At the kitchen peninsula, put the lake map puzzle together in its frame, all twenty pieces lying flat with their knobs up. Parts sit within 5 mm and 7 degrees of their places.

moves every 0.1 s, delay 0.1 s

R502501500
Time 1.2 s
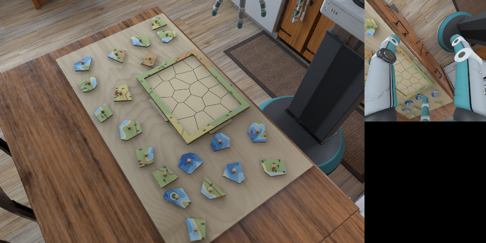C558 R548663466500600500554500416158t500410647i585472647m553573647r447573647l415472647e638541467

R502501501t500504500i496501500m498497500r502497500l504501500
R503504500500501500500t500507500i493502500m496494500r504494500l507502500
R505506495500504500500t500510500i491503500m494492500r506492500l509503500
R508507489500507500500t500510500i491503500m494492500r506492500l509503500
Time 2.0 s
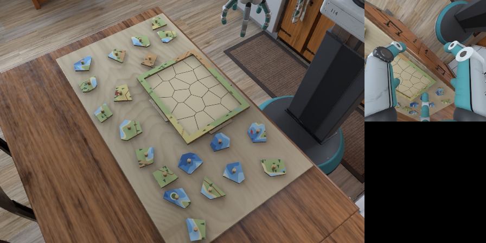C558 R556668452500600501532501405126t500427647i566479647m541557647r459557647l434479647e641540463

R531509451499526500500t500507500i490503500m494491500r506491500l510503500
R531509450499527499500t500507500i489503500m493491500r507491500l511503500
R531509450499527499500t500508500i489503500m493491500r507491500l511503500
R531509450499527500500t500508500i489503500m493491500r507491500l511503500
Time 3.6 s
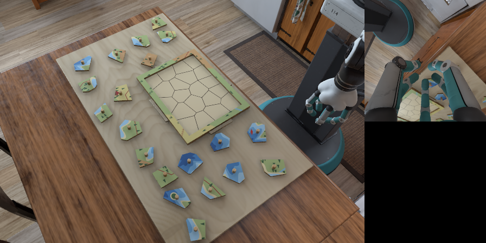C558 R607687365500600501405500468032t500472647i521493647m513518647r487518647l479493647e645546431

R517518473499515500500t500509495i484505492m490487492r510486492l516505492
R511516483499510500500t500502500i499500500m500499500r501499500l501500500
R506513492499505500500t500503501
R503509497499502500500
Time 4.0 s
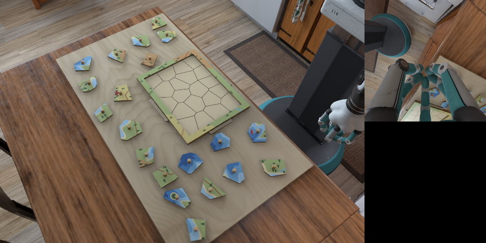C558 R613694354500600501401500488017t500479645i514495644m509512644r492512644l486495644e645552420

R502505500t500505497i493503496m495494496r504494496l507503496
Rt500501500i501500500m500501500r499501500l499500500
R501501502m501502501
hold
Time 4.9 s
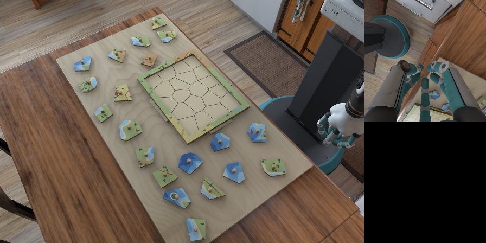C558 R613696353500600500401500489024t500480646i518494646m511516647r488516647l482494646e644554418

hold
hold
hold
B505498500
B513494500
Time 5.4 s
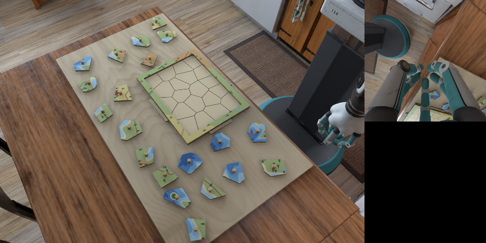C558 R613696353500600500401500489024t500480646i518494646m511516647r488516647l482494646e644554418

B521490501
B529487501
B535484501
B539482501
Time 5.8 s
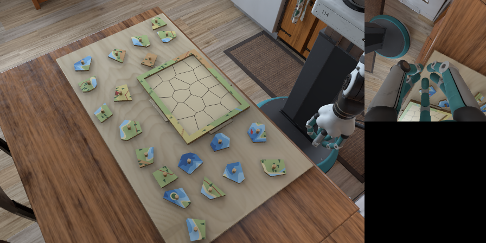C558 R601695352499600500401499488024t500480646i518494646m511516647r488516647l482494646e630554415

B541481502
B545480501
B546479501
R499500501 B545480501
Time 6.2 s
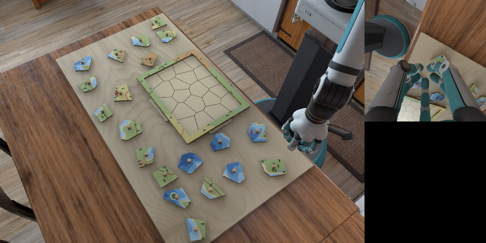C558 R582696348500600501401500488024t500480646i518494646m511516647r488516647l482494646e612557410

B541482501
B535484501
B529487501
B522490501
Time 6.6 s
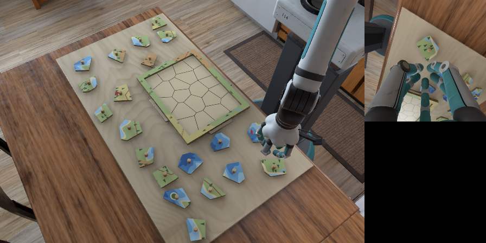C558 R562696345500600500401500488024t500480646i518494646m511516647r488516647l482494646e590557406

B515494500
B507497500
hold
hold
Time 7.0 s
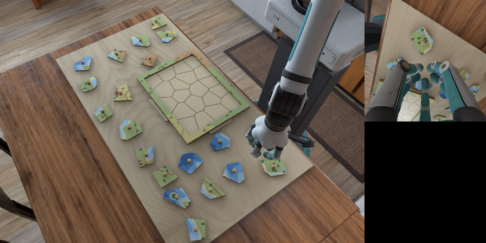C558 R558696344500600501401500488024t500480646i518494646m511516647r488516647l482494646e586557406

hold
hold
R500502501
R503505500500499500500
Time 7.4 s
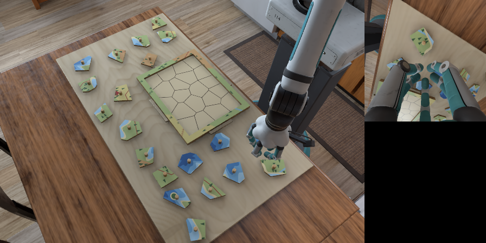C558 R558696344500600500401500488024t500480646i518494646m511516647r488516647l482494646e586557406

R509508498500498500500
R514510496499497500500
R520513493499495500500
R523516492500494500500
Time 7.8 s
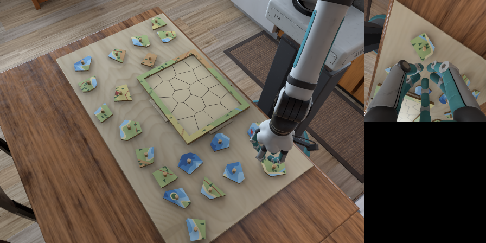C558 R564702342500600500402500483024t500480646i518494646m511516647r488516647l482494646e587560402

R521521493500495500500
R517524495499496500500
R510523498
R503519500
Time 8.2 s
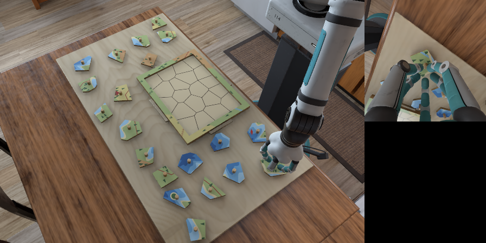C558 R571711339500600500403500477024t500480646i518494646m511516647r488516647l482494646e589564396

R501513501
R500508502
hold
R500500501
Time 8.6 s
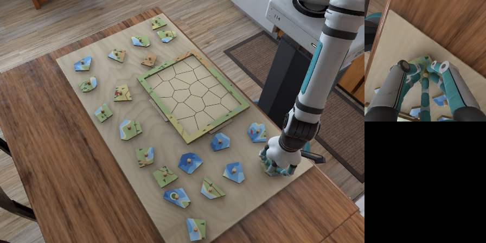C558 R572716339500600500403500477024t500480646i518494646m511516647r488516647l482494646e588568392

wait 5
R500498501
hold
hold
hold
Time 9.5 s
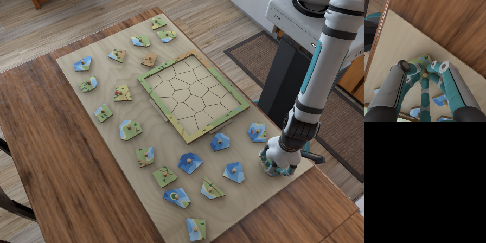C558 R572716338500600500403500477024t500480646i518494646m511516647r488516647l482494646e588568392

R500500501t500503500i498501501m498497500r502497500l502501501
R501500500t500505500i496501501m497496500r503496500l504501501
Rm497496500r503496500
Rt500505500i494502500m497496500r503495500l506502500
Rt500505500i494502499m497496499r503495499l506502499
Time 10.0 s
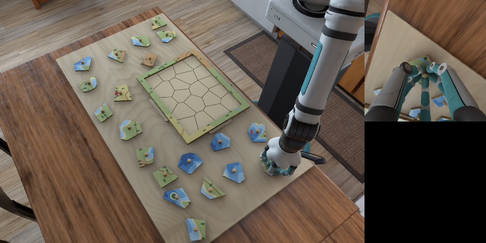C558 R572717338500600500403500477015t500484646i515495647m509512647r491513647l485495647e588568392

Rt500505500i494502499m497495499r504495499l506502499
Ri494502499m498497500
Rt500502498i495502497m497497497r503496497l505502497
Rt500506496i491503494m495493494r506492494l509503494
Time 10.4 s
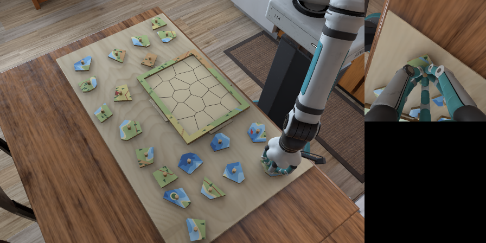C558 R572716338500600500403500477009t500488647i511496648m507510647r493510648l488496648e588568392

Ri490503493m494492493r506491493l511504493
R500496502m494492495r506492494l510503494
R500492502
R500487503m495493496r505493495
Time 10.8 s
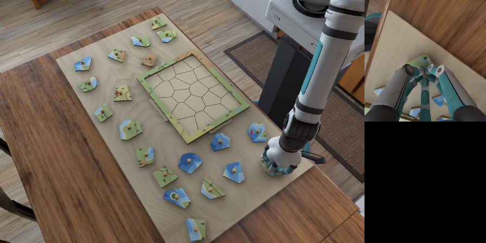C558 R572715338500600500403500477007t500488646i511496647m507509646r493509646l489496647e589568393

R498482506500502500500
R492479518500507500500
R486479531500512500500
R481482544500518500500
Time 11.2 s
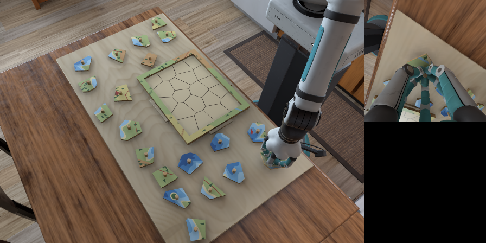C558 R569708343500600500401500484007t500488646i511496647m507509646r493509646l489496647e589563397

R477486552500522500500
R475489556500523500500
R474493556501523500500
R474496556501523500500
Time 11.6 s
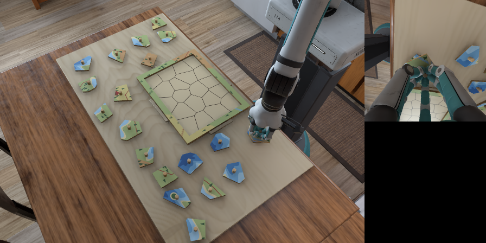C558 R557702369500600499402500521007t500488646i511496647m507509646r493509646l489496647e583552414

R475499557501524500500
R475502557500524500500
R475505555500523501500
R478509548501520501500
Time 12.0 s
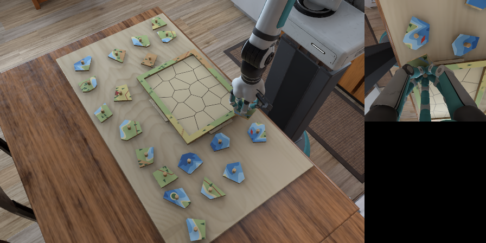C558 R548703390501600499414501551007t500488646i511496647m507509646r493509646l489496647e579549423

R482512539501516500500
R489515526501510500500
R494515515501506501500
R497512506
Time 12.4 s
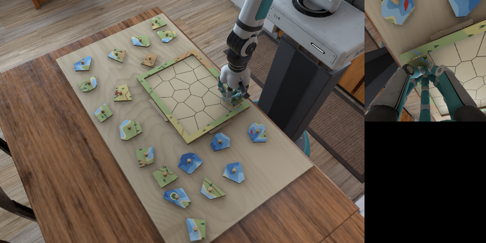C558 R541710405500600500427501568007t500488646i511496647m507509646r493509646l489496647e569552427

R499507502
R501503501
R501501501
hold
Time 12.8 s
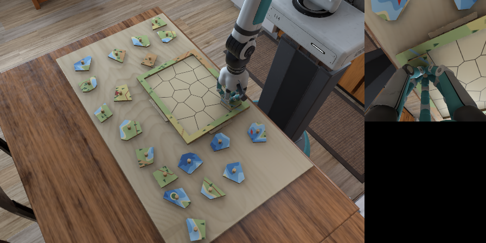C558 R541712405500600500427500569007t500488646i511496647m507509646r493509646l489496647e568553426

hold
hold
R500500502500501500500
R500500502500503500500
R500501501
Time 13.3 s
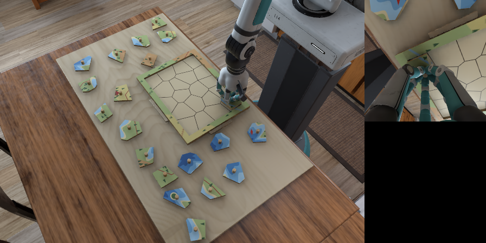C558 R540712405500600500429500570007t500488646i511496647m507509646r493509646l489496647e567553426

R500502501
R500503502
R501504502t500506496i491504495m494493495r504492496
R502504501499500500500
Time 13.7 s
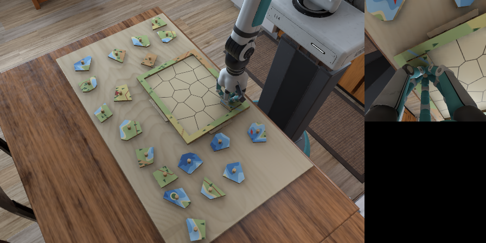C558 R540714405500600500429500571007t500488646i511496647m507509646r493509646l489496647e566554425

R503503501
hold
R502500501
R501500501
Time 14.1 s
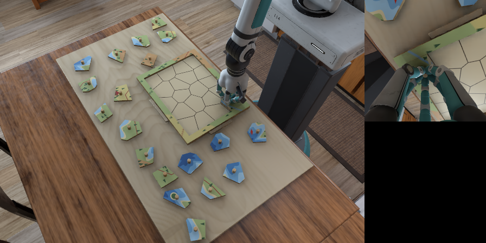C558 R541715405500600499429500571007t500488646i511497647m507509646r493509647l489496647e566555424

hold
hold
hold
R501500501t500503499i495502498m497496498r502496498l505501498
Rt500501500i499500500m500499500r500499500l501500500
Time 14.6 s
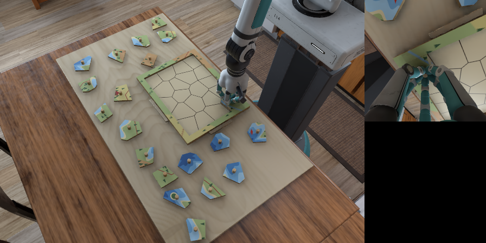C558 R541715405500600499429500570007t500488646i511497647m507509646r493509647l489496647e565555424

R500500501t500499500i501500500m500501500r499500500l499500500
Rm500501499r499501499
Rt500499499i501500499m500501499l499500499
Rt500499499m501501499r499501499l499500499
Rt500495500i505498500m503504500r497504500l495498500
Rt500494501i506498500m504505500r497505500l493498500
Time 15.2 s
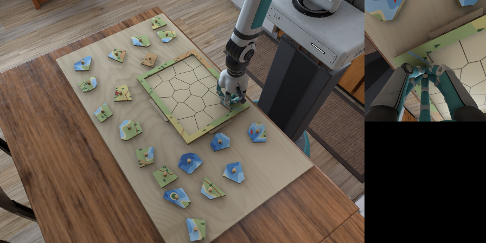C558 R541715405500600499429500570012t500486646i513496647m508511646r491511646l487496647e565555424

Rl495498500
hold
hold
R501496501
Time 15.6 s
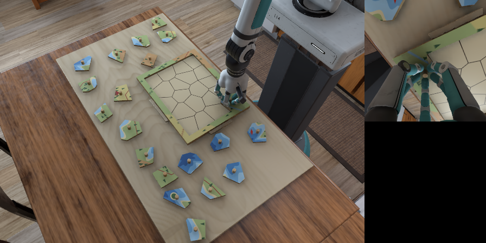C558 R541715405500600499429500570023t500480647i519494647m512516646r488516646l481494646e565555424

R501492501500499500500
R500487498500498500500
R497484491500494500500
R493485478501486500500
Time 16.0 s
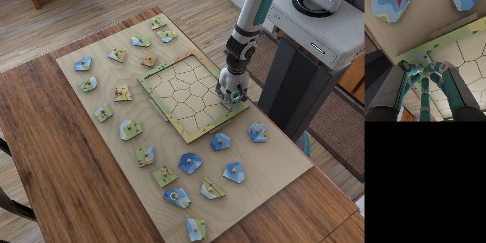C558 R541711404500600499427500569023t500480647i519494647m512516646r488516646l481494646e568553426

R489487465502478500500
R486490454502472501500
R485492449501469501500
R485494447501468501500
